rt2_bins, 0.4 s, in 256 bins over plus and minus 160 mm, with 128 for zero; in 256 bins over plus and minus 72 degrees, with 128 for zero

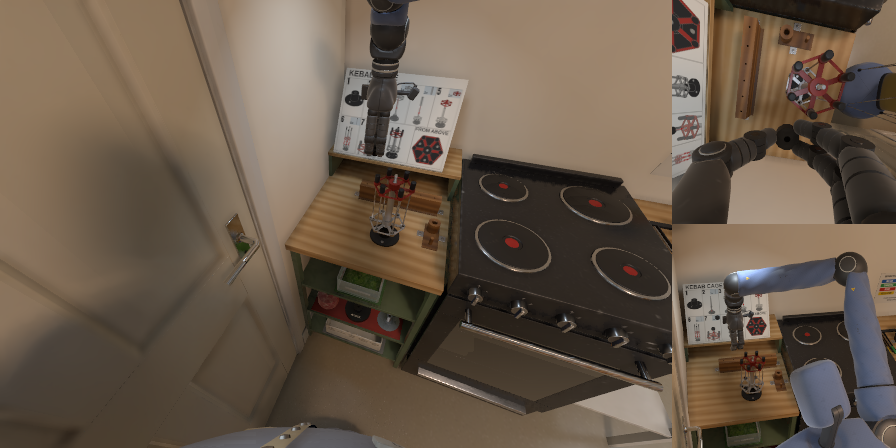R 802 -6 297, 0 0 -100, -100 8 0, 19, tips 0 -20 176, 15 21 177, -15 21 178. Base. Camera 137 8 655, 69 10 -71, 15 -99 0

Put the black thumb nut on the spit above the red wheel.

0 93 106 126 128 128 157 248 128 128 128 128 128 128 128 128 128 128 128 128
